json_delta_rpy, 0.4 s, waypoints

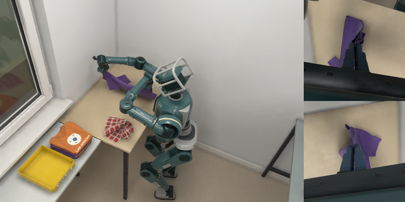R 617 -354 200, 4 -47 -88, -27 -85 45, 4. L 221 -235 199, -5 -44 -90, 26 86 -43, 4. Base. Camera 91 1380 1649, 5 -71 -70, -99 -14 7

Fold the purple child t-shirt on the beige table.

{"right": {"position": {"x": 8.2, "y": 29.6, "z": -13.1}, "rotation": {"roll": 2.7, "pitch": -0.8, "yaw": 0.0}, "grip": 0.06}, "left": {"position": {"x": 8.3, "y": 29.8, "z": -13.1}, "rotation": {"roll": 2.6, "pitch": -0.9, "yaw": 0.0}, "grip": 0.05}, "base": {"forward": 0.0, "left": -0.1, "turn_left": 0.0}}
